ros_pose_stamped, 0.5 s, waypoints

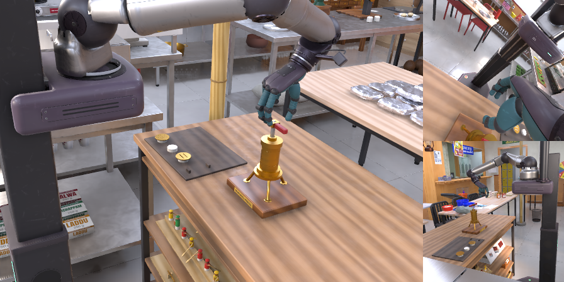R 491 -104 306, -1 0 -100, -100 6 1, 45, tips 15 16 124, 24 77 125, 6 77 125, -10 40 66, -21 39 59. Base. Camera -172 -894 750, 46 77 -45, 87 -49 5
pose: {position: {x: 0.4905, y: -0.1041, z: 0.3062}, orientation: {x: 0.686, y: -0.728, z: -0.003, w: 0.001}}
gripper: {position: 0.0455}
thumb: {thumb_x: 0.0148, thumb_y: 0.0162, thumb_z: 0.1244}
index: {index_x: 0.0238, index_y: 0.0767, index_z: 0.1251}
middle: {middle_x: 0.0065, middle_y: 0.0767, middle_z: 0.1249}
ring: {ring_x: -0.0098, ring_y: 0.0403, ring_z: 0.0658}
little: {little_x: -0.0210, little_y: 0.0386, little_z: 0.0593}
base: {forward: 0.0000, left: 0.0000, turn_left: 0.000}

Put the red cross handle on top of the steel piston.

finished: true
